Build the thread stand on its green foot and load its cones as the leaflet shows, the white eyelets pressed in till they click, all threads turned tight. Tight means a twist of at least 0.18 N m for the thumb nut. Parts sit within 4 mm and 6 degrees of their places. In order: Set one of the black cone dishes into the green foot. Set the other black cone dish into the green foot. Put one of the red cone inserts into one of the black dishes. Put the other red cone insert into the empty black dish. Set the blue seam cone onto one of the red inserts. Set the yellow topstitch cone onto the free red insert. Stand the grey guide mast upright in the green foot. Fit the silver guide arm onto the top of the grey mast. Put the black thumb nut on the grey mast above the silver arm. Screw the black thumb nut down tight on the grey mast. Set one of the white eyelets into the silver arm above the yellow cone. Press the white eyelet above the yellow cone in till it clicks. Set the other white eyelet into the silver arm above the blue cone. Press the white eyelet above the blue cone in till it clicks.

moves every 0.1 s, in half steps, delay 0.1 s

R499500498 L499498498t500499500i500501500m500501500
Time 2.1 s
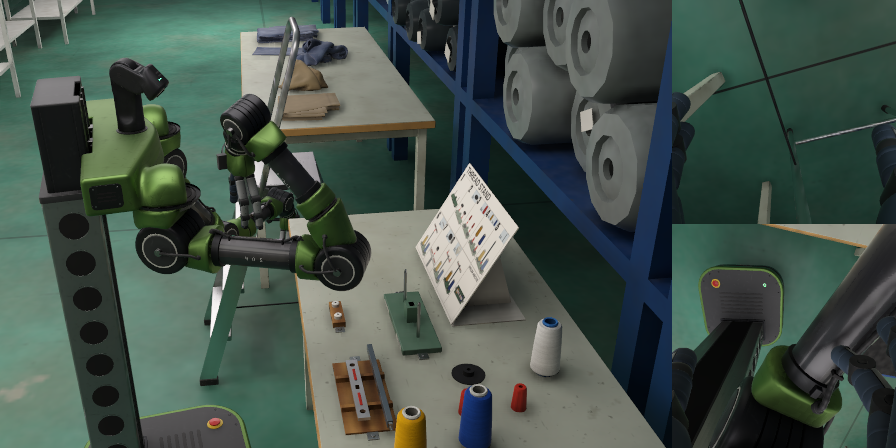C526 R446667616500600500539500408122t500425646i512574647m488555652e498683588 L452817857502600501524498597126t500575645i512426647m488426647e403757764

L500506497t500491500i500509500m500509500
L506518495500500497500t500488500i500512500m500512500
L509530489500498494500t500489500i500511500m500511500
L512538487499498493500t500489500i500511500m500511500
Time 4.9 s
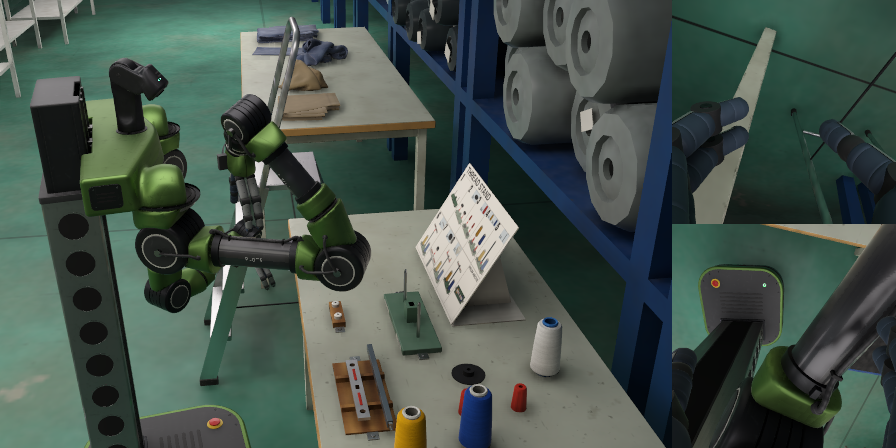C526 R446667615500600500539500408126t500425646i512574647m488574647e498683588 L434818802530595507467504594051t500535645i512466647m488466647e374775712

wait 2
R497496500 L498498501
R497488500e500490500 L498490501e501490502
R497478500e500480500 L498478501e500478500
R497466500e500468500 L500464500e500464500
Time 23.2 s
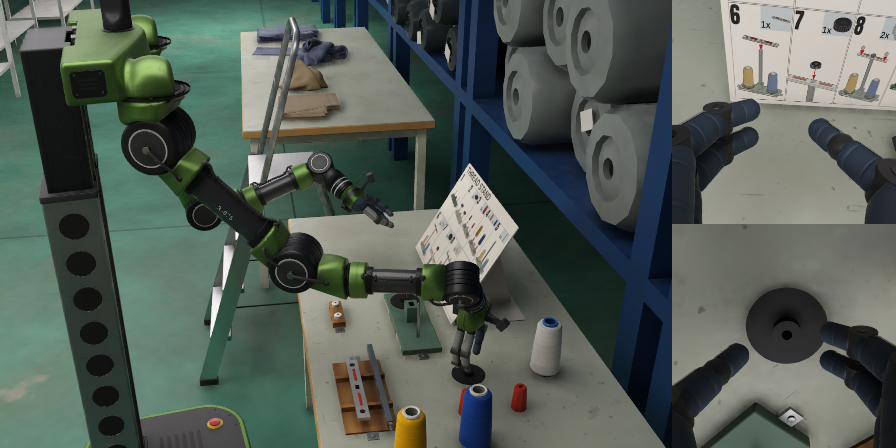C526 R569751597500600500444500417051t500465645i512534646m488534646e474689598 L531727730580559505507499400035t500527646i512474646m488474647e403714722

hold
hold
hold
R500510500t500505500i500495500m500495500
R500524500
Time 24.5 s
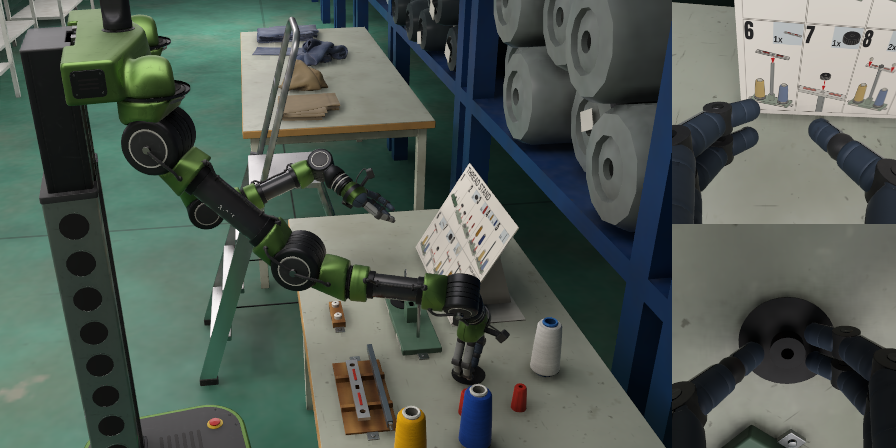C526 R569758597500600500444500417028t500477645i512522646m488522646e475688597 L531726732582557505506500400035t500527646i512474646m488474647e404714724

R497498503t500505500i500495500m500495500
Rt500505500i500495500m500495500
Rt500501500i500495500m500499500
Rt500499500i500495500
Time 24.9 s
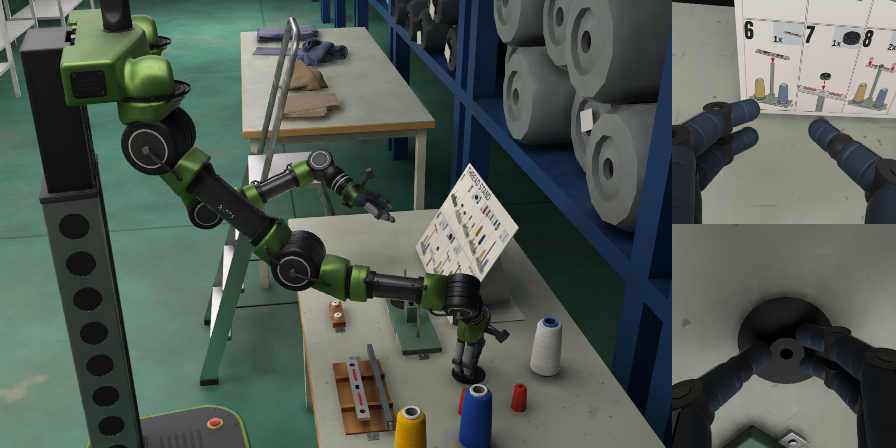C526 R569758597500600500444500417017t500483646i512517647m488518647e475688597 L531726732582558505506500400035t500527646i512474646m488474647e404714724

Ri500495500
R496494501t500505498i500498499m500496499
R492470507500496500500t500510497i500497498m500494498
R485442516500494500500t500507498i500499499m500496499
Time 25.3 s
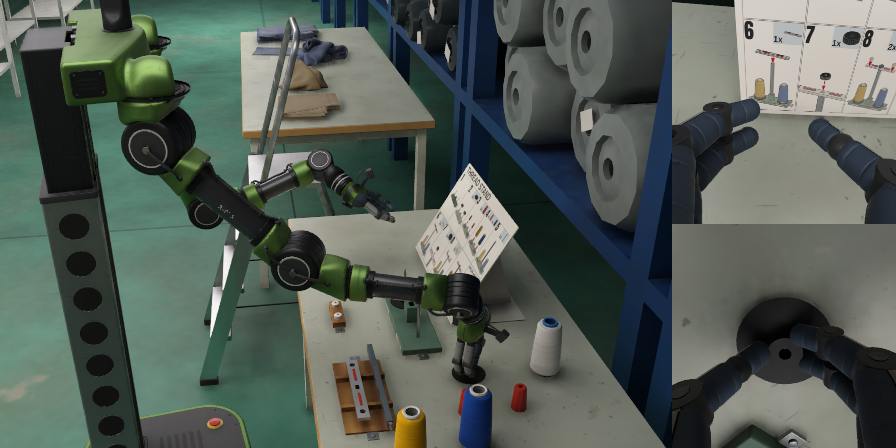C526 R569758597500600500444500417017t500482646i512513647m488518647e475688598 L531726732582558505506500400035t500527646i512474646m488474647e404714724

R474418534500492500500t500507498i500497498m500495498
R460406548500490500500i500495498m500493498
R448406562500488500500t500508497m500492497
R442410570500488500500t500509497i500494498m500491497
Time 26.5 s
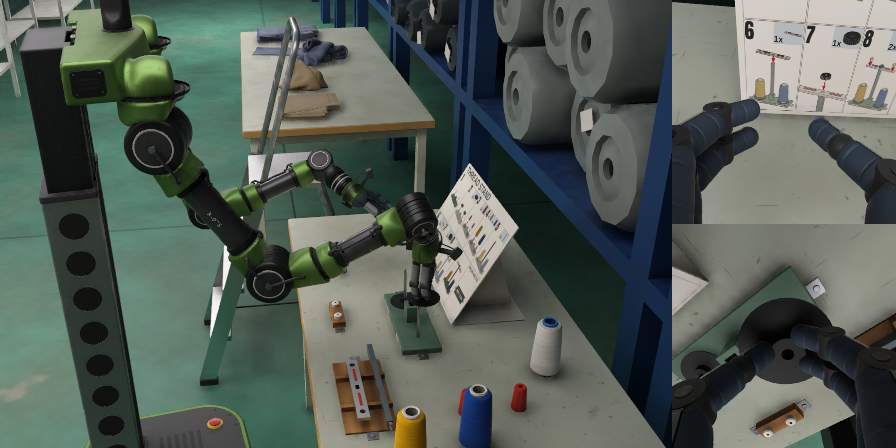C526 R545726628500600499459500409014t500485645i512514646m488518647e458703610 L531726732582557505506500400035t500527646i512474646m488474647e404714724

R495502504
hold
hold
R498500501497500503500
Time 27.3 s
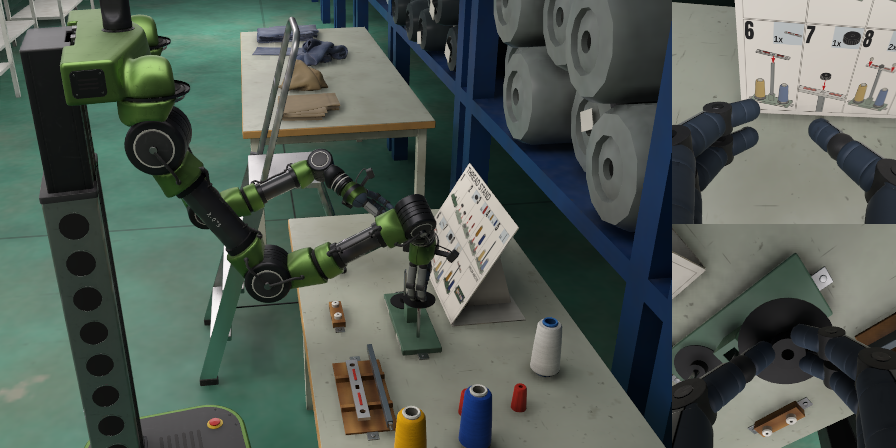C526 R544729630498600498461497408014t500485645i512514646m488518647e457704612 L531726732582558505506500400035t500527646i512474646m488474647e404714724

R497550500
R497562500
R497574500
R497578500
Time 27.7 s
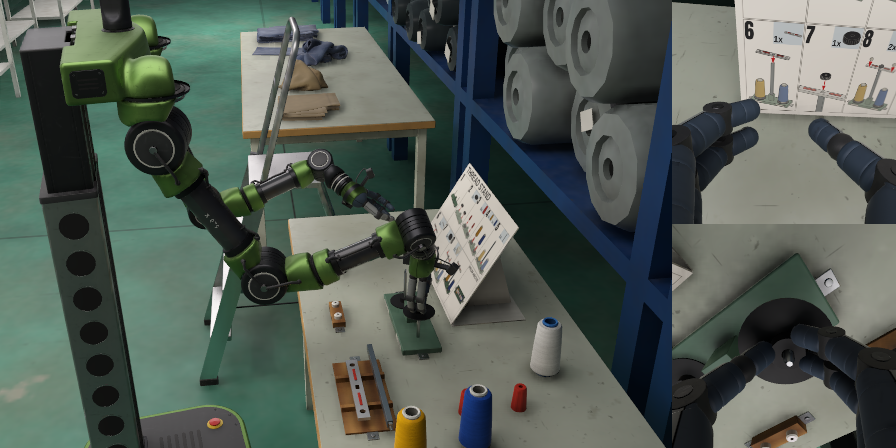C526 R544738630498600498461497408014t500485645i512514646m488518647e455705612 L531726732582557505506500400035t500527646i512474646m488474647e404714724

R497578500
R497562500
R497544500
R497526500
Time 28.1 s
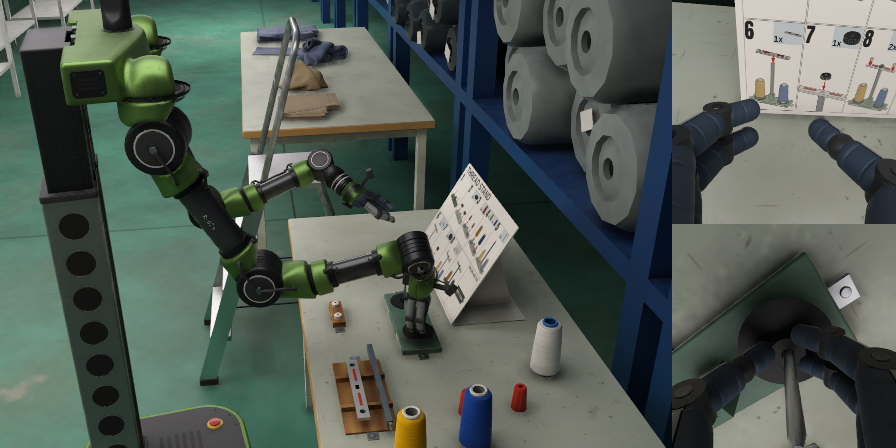C526 R544751630498600498461497408014t500485645i512514646m488518647e452706611 L531726732582558505506500400035t500527646i512474646m488474647e404714724

R498514501
R497506500
hold
Rt500508497i500493497m500489496
hold
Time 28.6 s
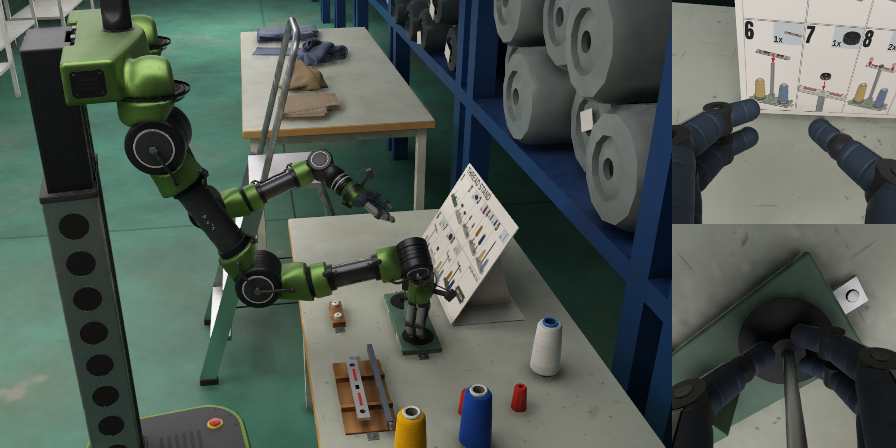C526 R544754630498600498461497408014t500485645i512513646m488517647e452707611 L531726732582557505506500400035t500527646i512474646m488474647e404714724

hold
R498498501t500504499i500497499m500495499
R498492501t500501500i500500501m500500501
R498474501499500496500t500499500i500502500m500502500
R500452497496500490500t500498500i500503500m500503500
R505434485491500481500t500496499i500504499m500503499
R514430467488500471500t500492500i500509500m500507500
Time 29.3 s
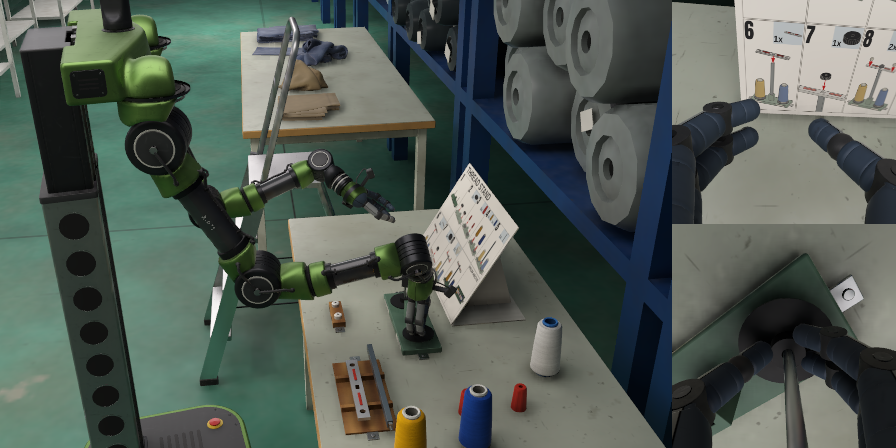C526 R544751630500600497460497408018t500483645i512516647m488520647e451707611 L532726732582558505506500400035t500527646i512474646m488474647e404714724

R521458439485500462500t500484500i500517500m500514499
R526496414483500459500t500481501i500519501m500517500
R524526397482500458500t500486500i500514500m500512500
R520538389483500456500
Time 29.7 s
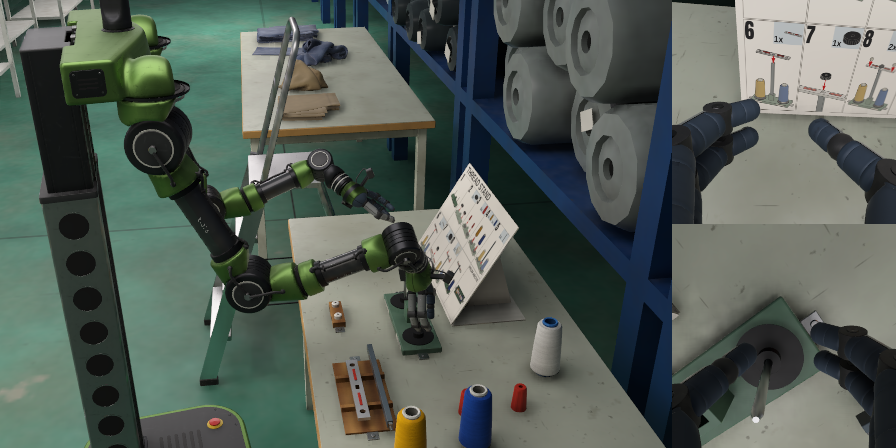C526 R548743620520597489460498408046t500468645i512531647m488532647e445710610 L531726732582557505506500400035t500527646i512474646m488474647e404714724

R513538387482500455500
R508530384482500455500
R501518382482500455500i500501500
R497506381483502456500
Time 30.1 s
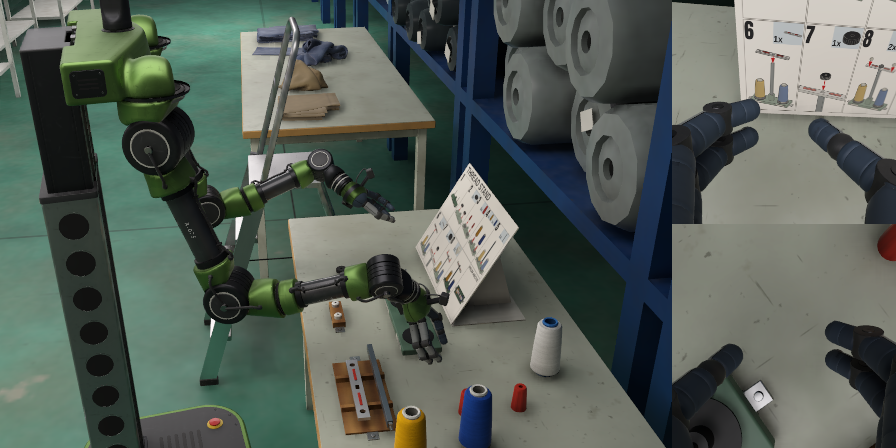C526 R551749600545587479460499408060t500461645i512538647m488538647e434714606 L531726732582558505506500400035t500527646i512474646m488474647e404714724

R495490382483502456500
R495482388482500458500
R502488405484500461500
R510498427485500468500
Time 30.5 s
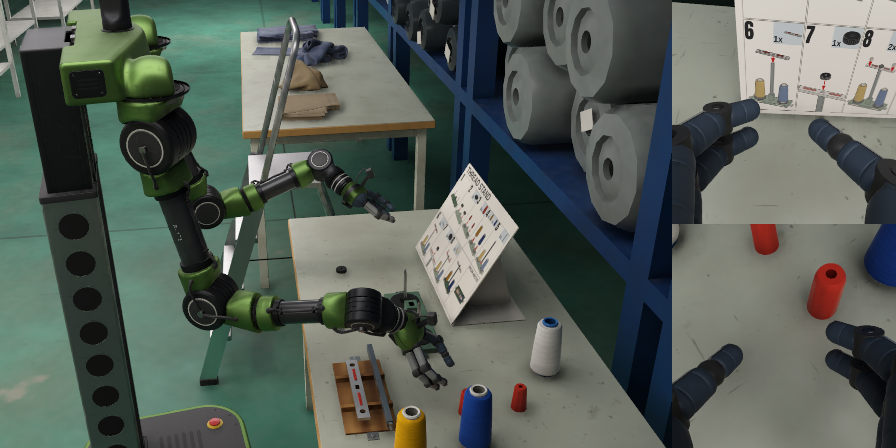C526 R551748579566569471459500409060t500461645i512538647m488538647e425716604 L531726732582557505506500400035t500527646i512474646m488474647e404714724

R510504457490500479500
hold
hold
hold
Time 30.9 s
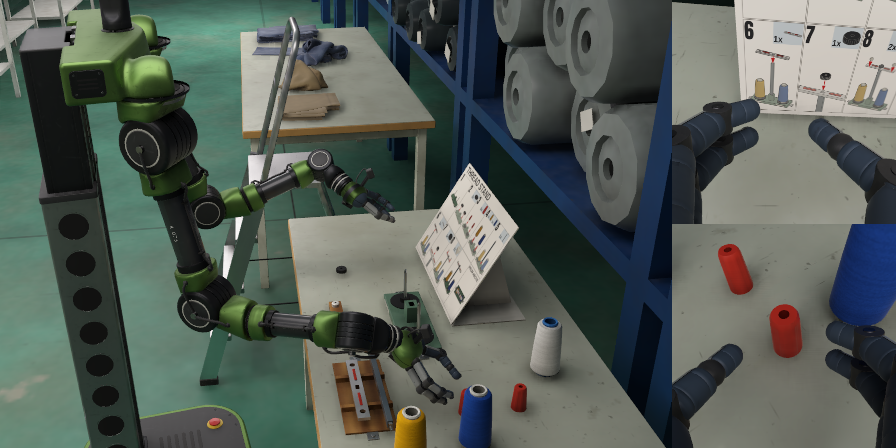C526 R553748569575557466459500409060t500461645i512538647m488538647e423716603 L532726732582558505506500400035t500527646i512474646m488474647e404714724

hold
R509508498500502497500t500505500i500495500m500495500
R517516493
R528524489t500505500i500495500m500495500
R531522486t500505500i500495500m500495500
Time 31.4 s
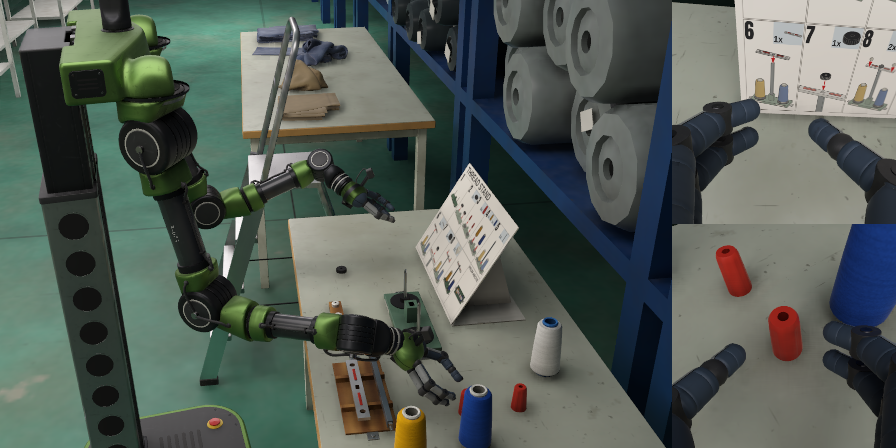C526 R555750569576556466459500409054t500464645i512535647m488535647e424716603 L531726732582557505506500400035t500527646i512474646m488474647e404714724

R526518488t500505500i500495500m500494500
R521514490t500505500i500495500m500494500
R513508494t500505500i500495500m500494500
R507504496t500505500i500495500m500494500
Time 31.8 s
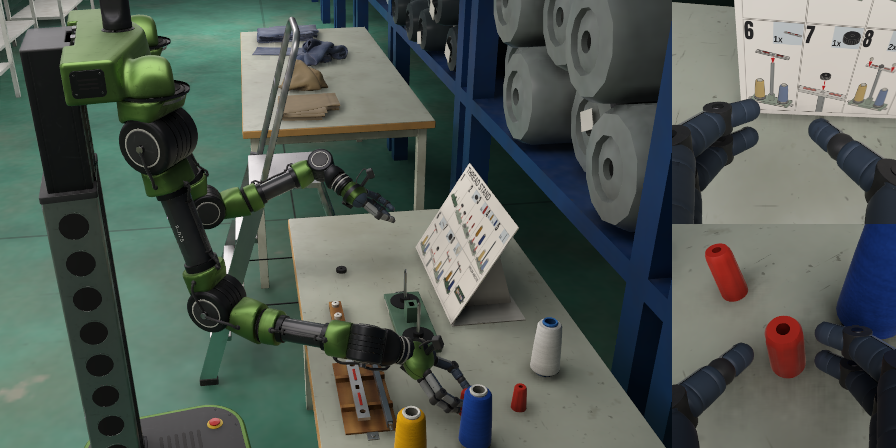C526 R560753566576556466459500409043t500470645i512530647m488529647e430715601 L532726732582558505506500400035t500527646i512474646m488474647e404714724

Rt500505500i500495500m500494500
Rt500505500i500495500m500494500
Rt500505500i500495500m500494500
Rt500505500i500495500m500494500
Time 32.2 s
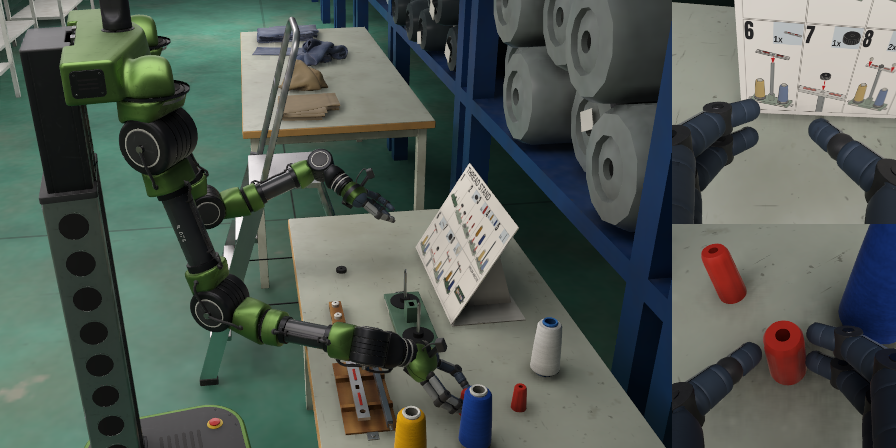C526 R561754566576556466459500409030t500476645i512524647m488522647e431714600 L531726732582558505506500400035t500527646i512474646m488474647e404714724

Rt500505500i500495500m500494500
Rt500499500i500495500m500499499
R498500501i500494500
R498496504500498500500t500505498i500498499m500495498
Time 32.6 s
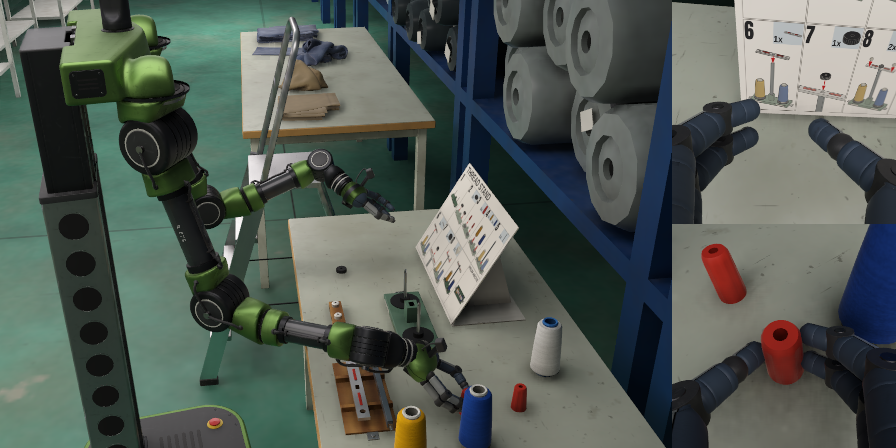C526 R561754566576556466459500409024t500478646i512519647m488519648e431714600 L531726732582558505506500400035t500527646i512474646m488474647e404714724

R493478517500492500500t500510497i500498498m500493498
R486456533500482500500t500512497i500496498m500491498
R478438557500472500500i500494498
R472432578500466500500t500509497m500490497
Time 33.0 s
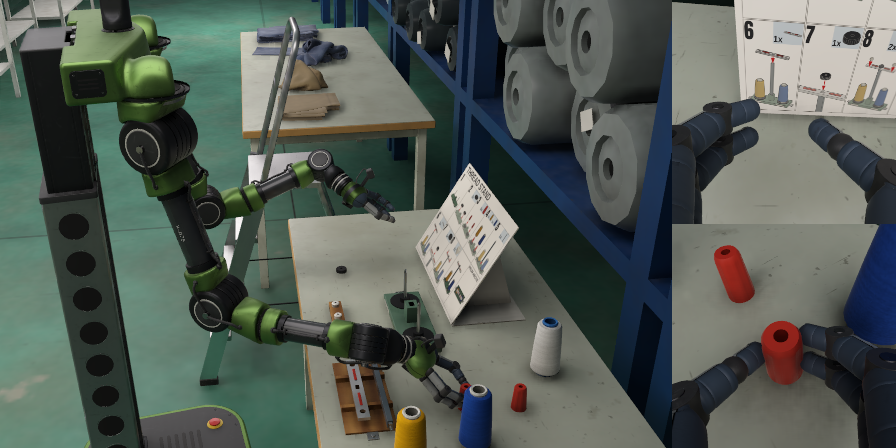C526 R560751568577556469463500407022t500479645i512519647m488519647e430715600 L532726732582558505506500400035t500527646i512474646m488474647e404714724

R467434593500462500500
R467436598500460500500
R466438601500460500500
R466440601500460500500
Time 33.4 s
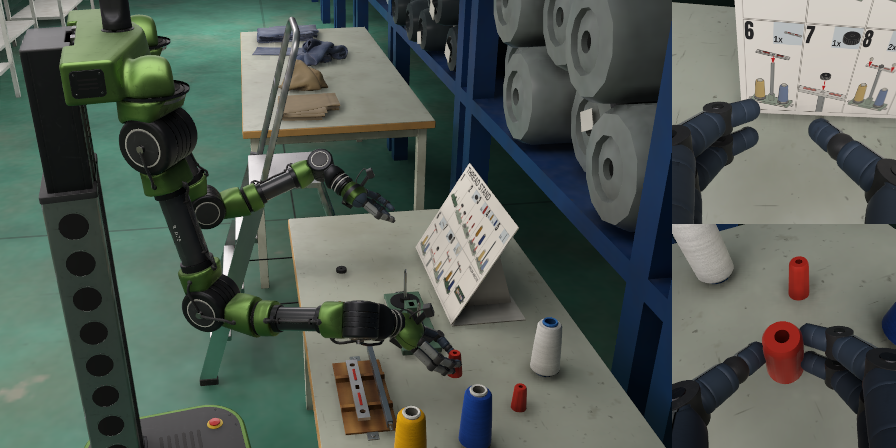C526 R555740584582556486484500401022t500480645i512519647m488519647e426716603 L531726732582557505506500400035t500527646i512474646m488474647e404714724

R466442601502460499500
R465442603502460499500
R465444603499460498500
R466446604499462498500
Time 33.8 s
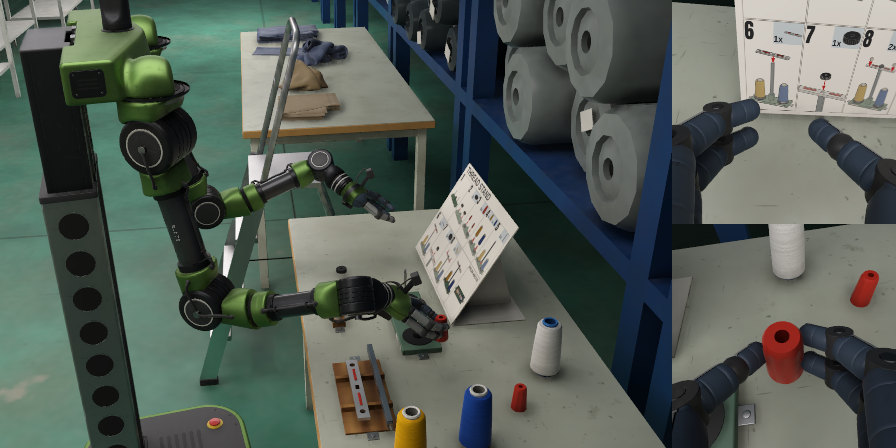C526 R550730602583556506508500400022t500480645i512519647m488519647e424716605 L531726732582558505506500400035t500527646i512474646m488474647e404714724

R465452605500470500500
R465460603500480500500
R470490584
R478516559
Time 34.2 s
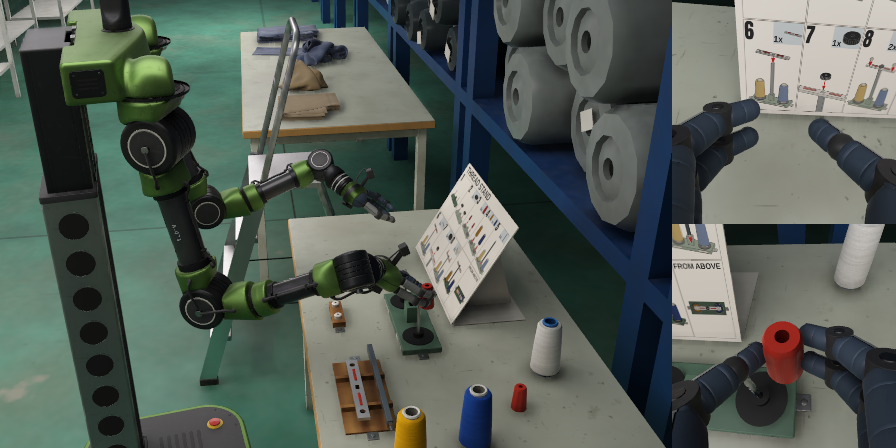C526 R544721621580556521526499404022t500480645i512519647m488519647e423717607 L532726732582558505506500400035t500527646i512474646m488474647e404714724

R487524530
hold
hold
R497500500
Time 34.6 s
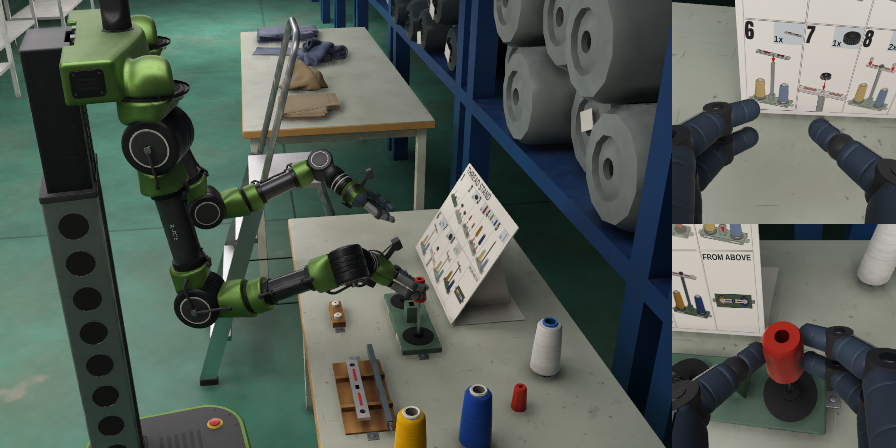C526 R541724629580556522528499404022t500480645i512519647m488519647e419717608 L531726732582557505506500400035t500527646i512474646m488474647e404714724

hold
hold
R498500501497498503500
R500502500492498507500
R500512500
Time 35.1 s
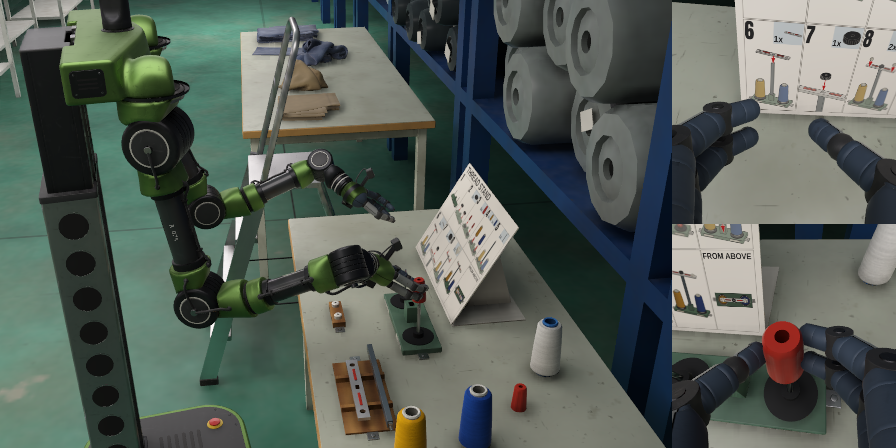C526 R541724629580556523528499404022t500480645i512519647m488519647e419717608 L531726732582557505506500400035t500527646i512474646m488474647e404714724

R500522500
R498536501
R498546501
R497554500
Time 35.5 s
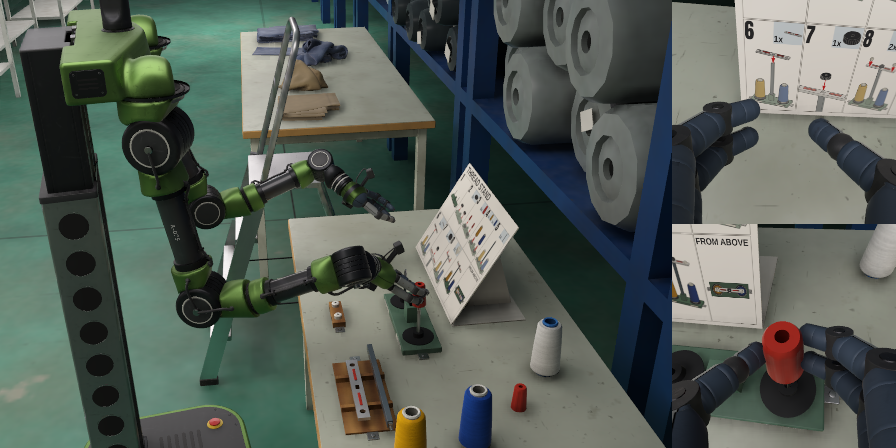C526 R542728629578559521529497404022t500480645i512519647m488519647e420717608 L531726732582558505506500400035t500527646i512474646m488474647e404714724

R497556500
R497558500
R497556500t500508498m500489496
R497548500
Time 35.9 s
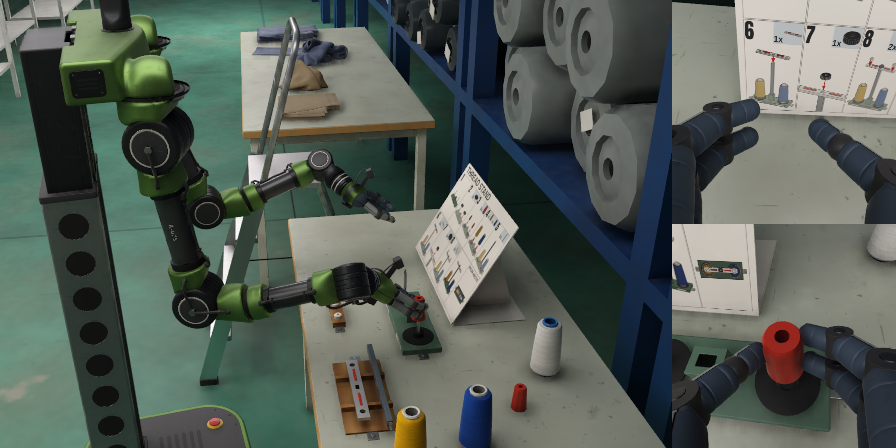C526 R542738629578559522529497404022t500480645i512519647m488519647e418718608 L531726732582558505506500400035t500527646i512474646m488474647e404714724

R497536500
R497524500
R498514501
R498506501
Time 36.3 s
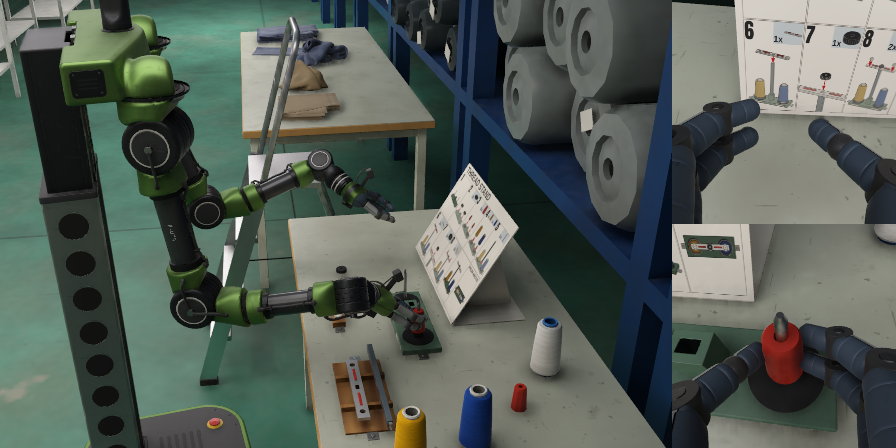C526 R541746629578559522529497404022t500479645i512518647m488518647e417718609 L531726732582558505506500400035t500527646i512474646m488474647e404714724

hold
hold
R497498500t500504499i500497499m500495498
R492496499t500499500i500499500m500499500
R479486494t500498500i500501500m500501500
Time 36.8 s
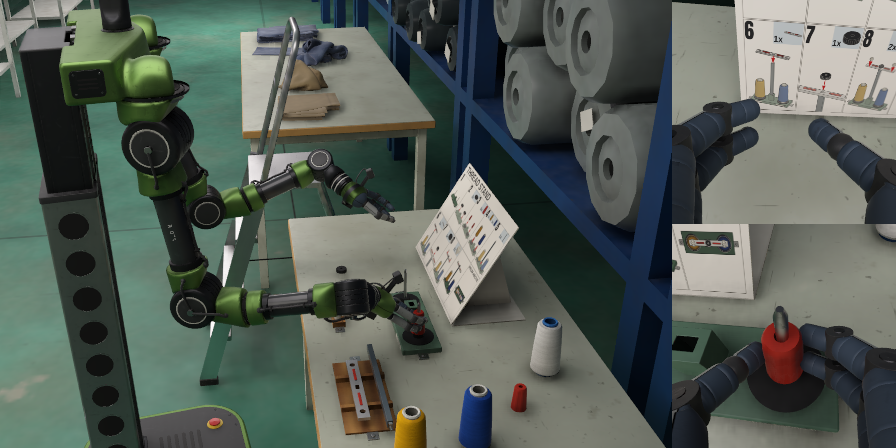C526 R541746629578559522529497404023t500479646i512519647m488519647e417718609 L531726732582558505506500400035t500527646i512474646m488474647e404714724

R467478486t500497500i500503500m500502500
R463476458500500500500t500497500i500503500m500504500
R472482429500502500500t500493500i500508500m500509500
R504498404500508500500t500485500i500515500m500516500
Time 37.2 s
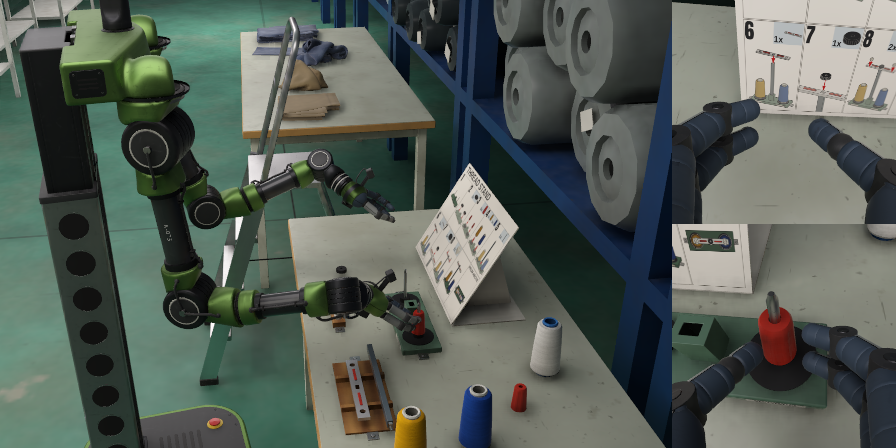C526 R536743625578559522529497404029t500475646i512522647m488522647e413718609 L531726732582557505506500400035t500527646i512474646m488474647e404714724

R535514395502516499500t500486500i500515500m500515500
R562520392502524496500
R576518396502530496500
R583512401502532496500
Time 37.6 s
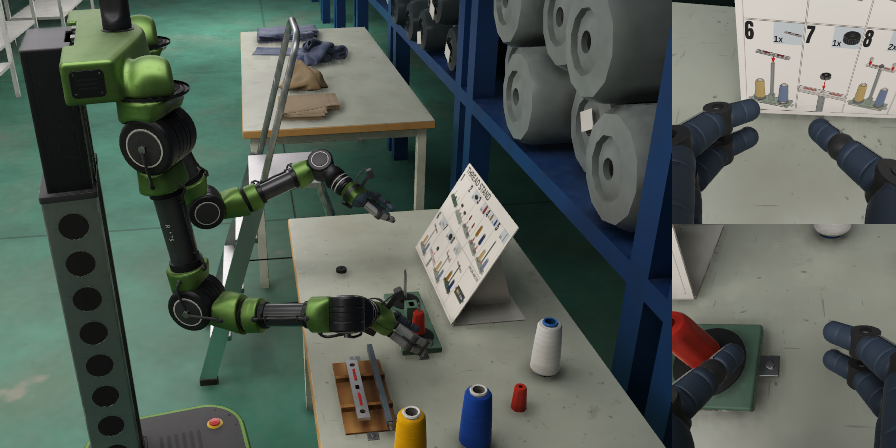C526 R543745606580558514519498402059t500461646i512537647m488537647e418718606 L532726732582558505506500400035t500527646i512474646m488474647e404714724

R587508405502532496500
R591504410502532496500
R594502413500532497500
R596498416500532497500
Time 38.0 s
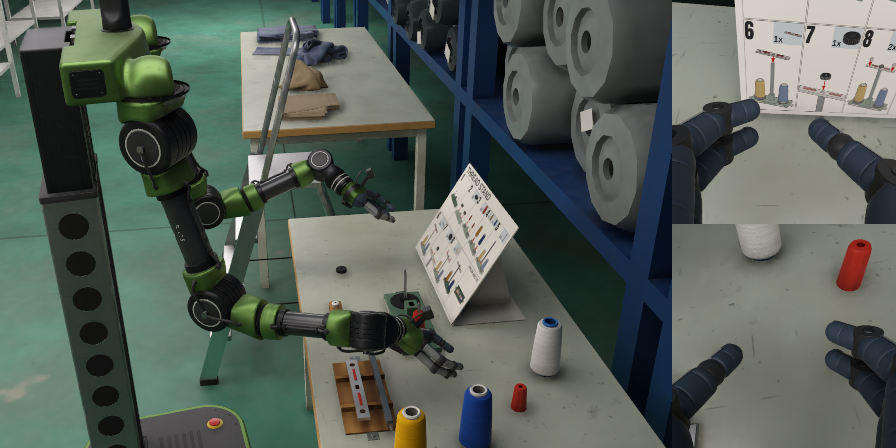C526 R559747589583556499500499400060t500460646i512538647m488538647e429715601 L531726732582557505506500400035t500527646i512474646m488474647e404714724

R597498420502532496500
R591502431502530496500
R577508446502526496500
R547506469500518497500
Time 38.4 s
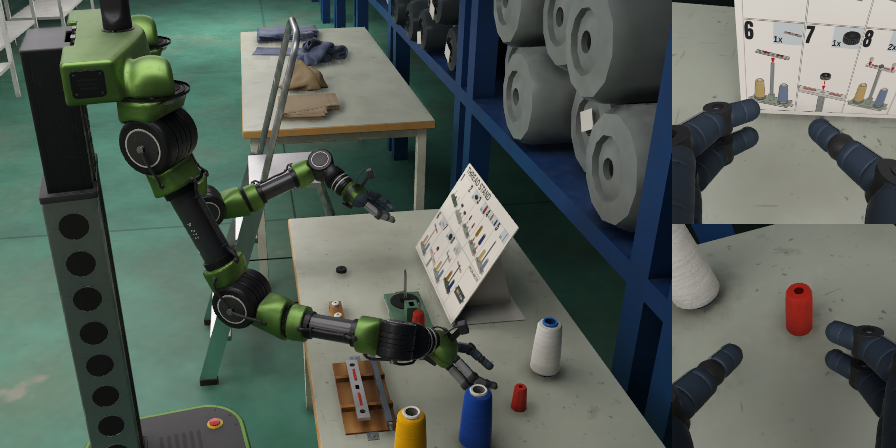C526 R576748574583554485481500402060t500460646i512538647m488538647e444709596 L532726732582558505506500400035t500527646i512474646m488474647e404714724

R521502487
hold
hold
hold
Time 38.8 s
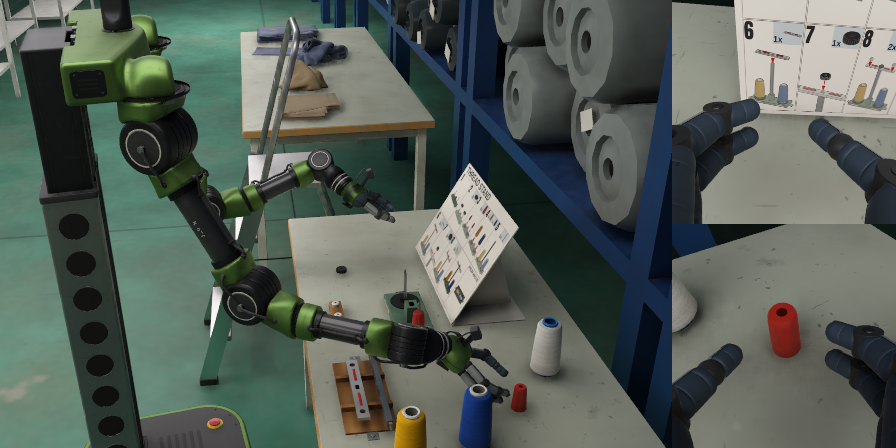C526 R580749571582553480476501403060t500460646i512538647m488538647e449706594 L531726732582557505506500400035t500527646i512474646m488474647e404714724

R511504501498500501500t500504500i500496500m500496500
R524512497t500505500i500495500m500495500
R533518495t500505500i500495500m500495500
R536520492t500505500i500495500m500495500
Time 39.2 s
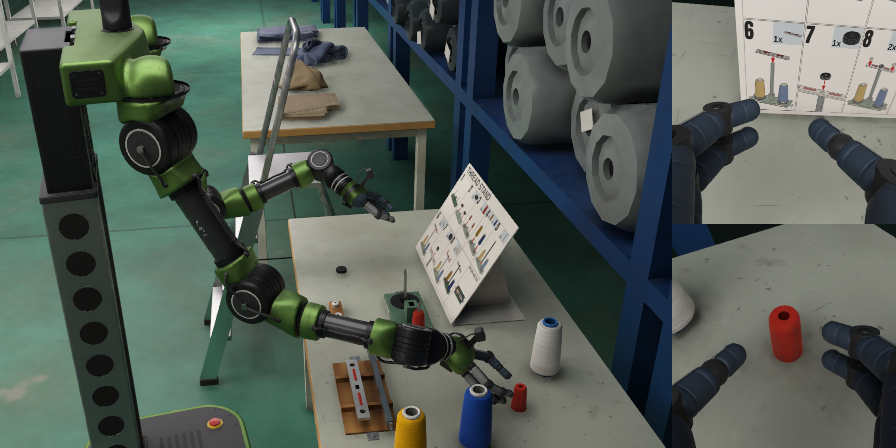C526 R583750571582554479476500403053t500464646i512535647m488535647e452705594 L531726732582558505506500400035t500527646i512474646m488474647e404714724

R530516492t500505500i500494500m500494500
R522512494t500505500i500494500m500494500
R513508497t500505500i500494500m500494500
R507504499t500506500i500494500m500494500
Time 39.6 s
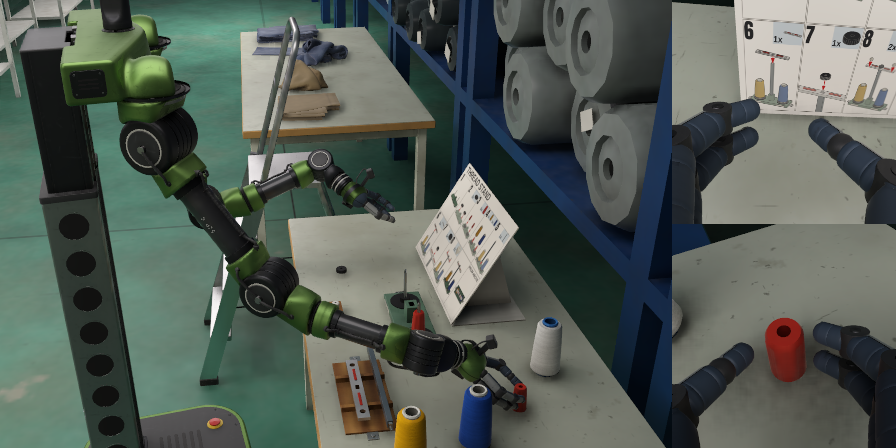C526 R588754569582554479476500403041t500470646i512528647m488528647e459700591 L532726732582558505506500400035t500527646i512474646m488474647e404714724

Rt500506500i500494500m500494500
Rt500506500i500494500m500494500
Rt500506500i500494500m500494500
Rt500506500i500494500m500494500
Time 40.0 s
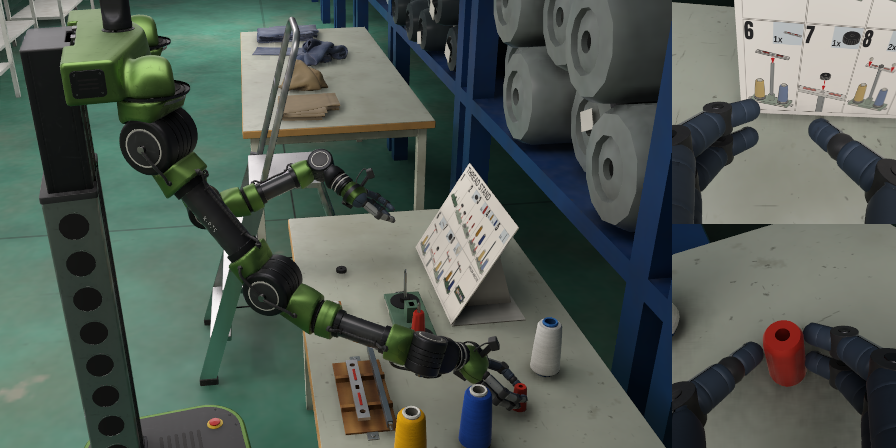C526 R589754569582554479476500403027t500477646i512521647m488521647e461698591 L531726732582558505506500400035t500527646i512474646m488474647e404714724

Rt500503500i500494500m500497500
Rt500502499i500498499m500497499
Rt500506498i500496498m500495498
R495494504t500509496i500494497m500493497
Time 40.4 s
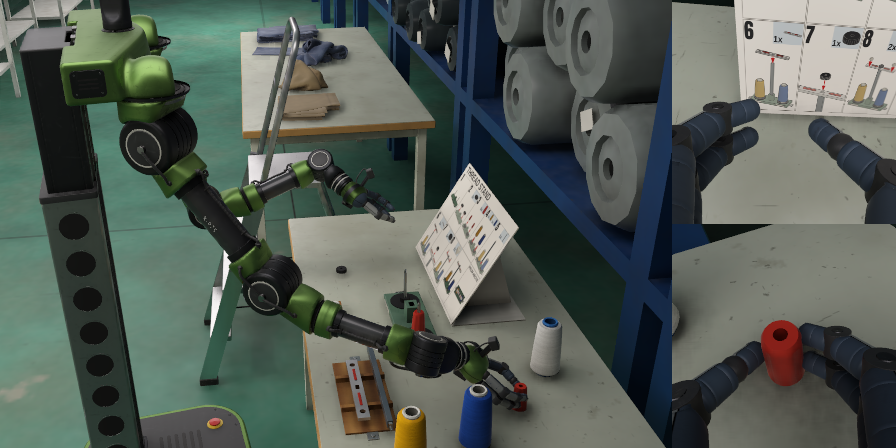C526 R589754569582554479476500403023t500478646i512518647m488519647e461698591 L531726732582558505506500400035t500527646i512474646m488474647e404714724

R489480523t500510496m500492497
R476464548i500494498
R462454578i500493498
R449454600t500508498m500491497
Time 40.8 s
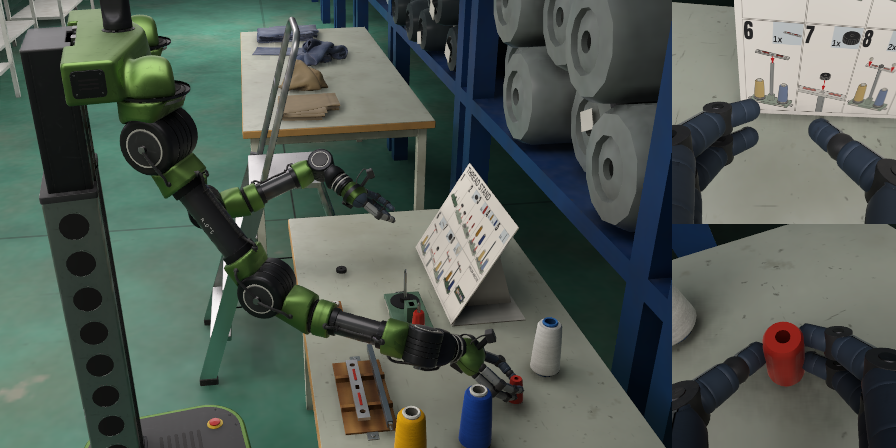C526 R587751574582554479476500403021t500480645i512518647m488519647e458701593 L532726732582558505506500400035t500527646i512474646m488474647e404714724

R444458613500498500500
R441462615
R441464615500496500500
R441464615500494500500
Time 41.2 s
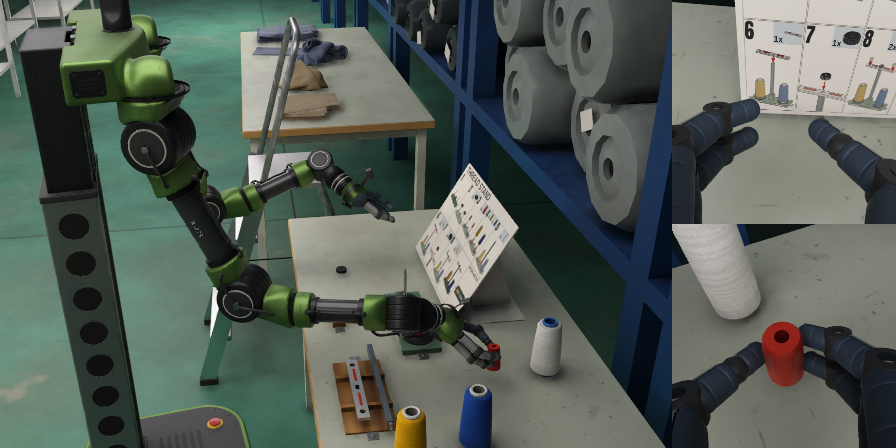C526 R578744594582554480476500403021t500480645i512518646m488519647e445710602 L531726732582558505506500400035t500527646i512474646m488474647e404714724

R442462612499490498500
R442462612499490498500
R442460612502490499500
R440460614502490499500
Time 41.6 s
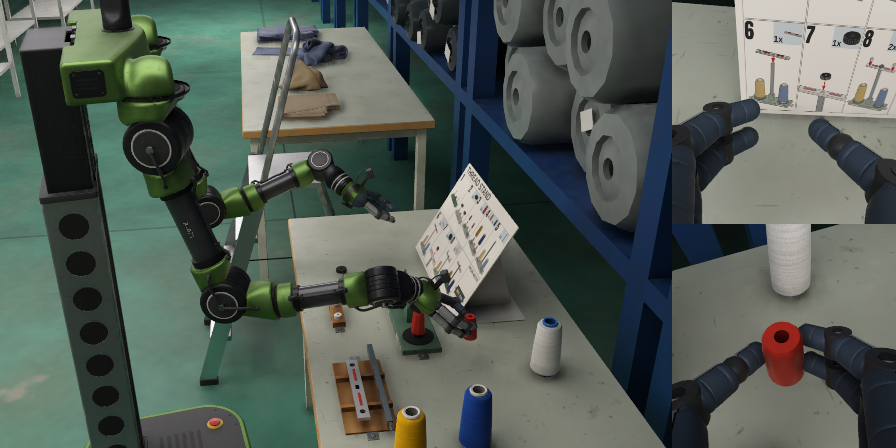C526 R568738614583554484481499402021t500480645i512518646m488519647e433714608 L531726732582558505506500400035t500527646i512474646m488474647e404714724

R439458612500490500500
R437458611500490500500
R439458609500490500500
R438458608500490500500
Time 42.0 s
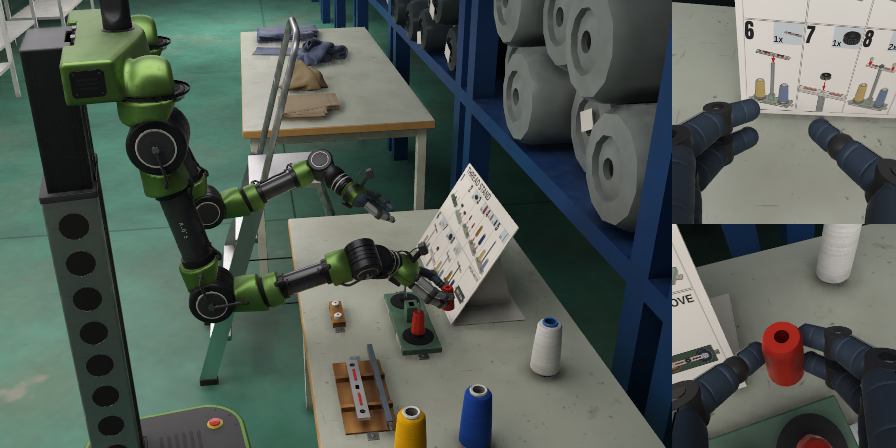C526 R558730634583554489487499401021t500480645i512518646m488519647e425716612 L531726732582557505506500400035t500527646i512474646m488474647e404714724

R438458608500490500500
R435456608500490500500
R433460606
R434468603500494500500
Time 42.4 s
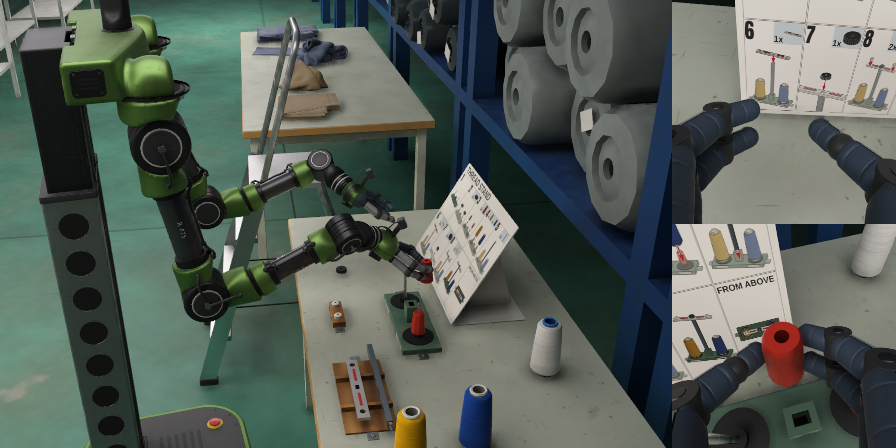C526 R547723654584554493493499400021t500480645i512518646m488519647e420717614 L531726732582558505506500400035t500527646i512474646m488474647e404714724

R443494587
R458520564
R475526535
hold
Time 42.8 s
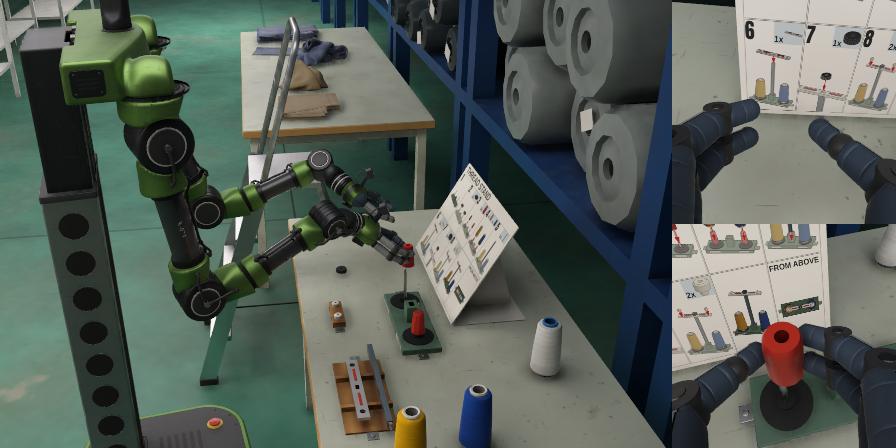C526 R538723668584554494494499400021t500480645i512518646m488519647e417717615 L531726733582557505506500400035t500527646i512474646m488474647e404714724

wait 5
R499498498
hold
hold
R499500498500500503500
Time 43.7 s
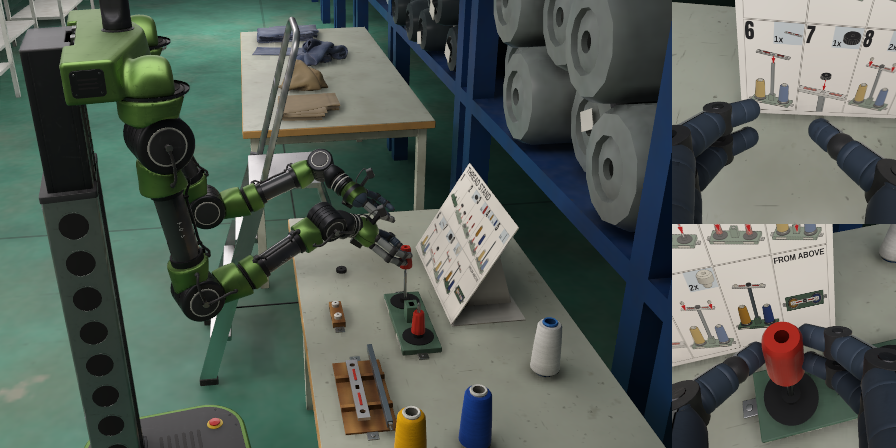C526 R537724669584554495494499400021t500480645i512518646m488519647e416718615 L531726732582557505506500400035t500527646i512474646m488474647e404714724

R499502496500502506500
R500510497500502506500
R499522498
R499538498
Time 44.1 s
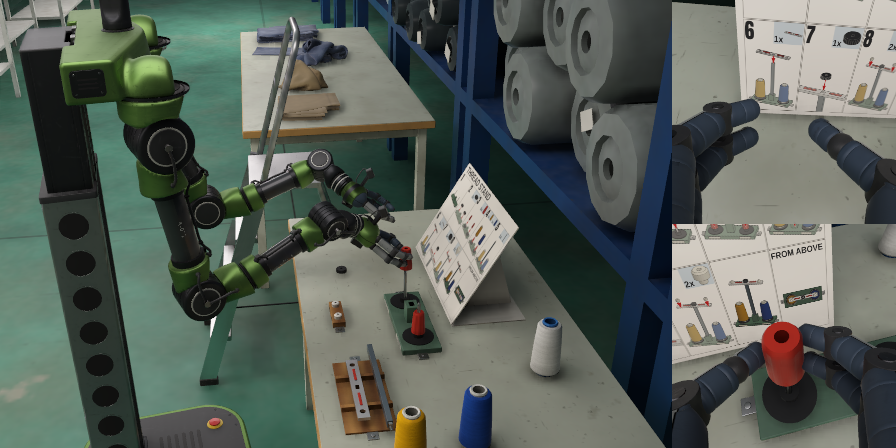C526 R537725669582556494494499400021t500480645i512518646m488519647e417717615 L531726732582557505506500400035t500527646i512474646m488474647e404714724

R497550500
R497556500
R497558500
R499558498
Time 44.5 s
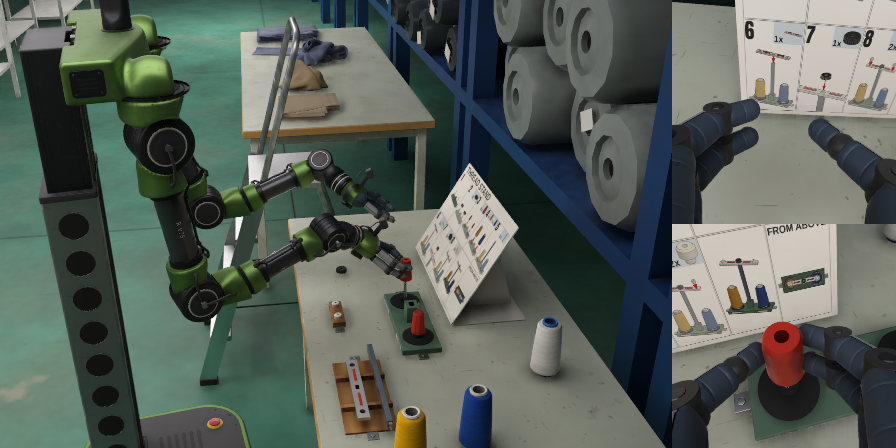C526 R537734669582557494494499400021t500480645i512518646m488519647e416718614 L531726732582557505506500400035t500527646i512474646m488474647e404714724

R499556498
R499548498
R497538500
R497524500
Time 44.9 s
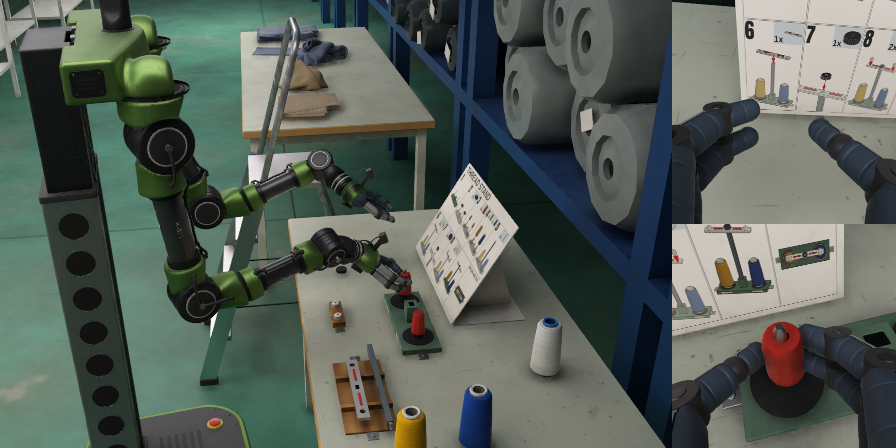C526 R537744669582557494494499400021t500480645i512518646m488519647e414718614 L531726732582558505506500400035t500527646i512474646m488474647e404714724

R497514500
hold
R499502498
hold
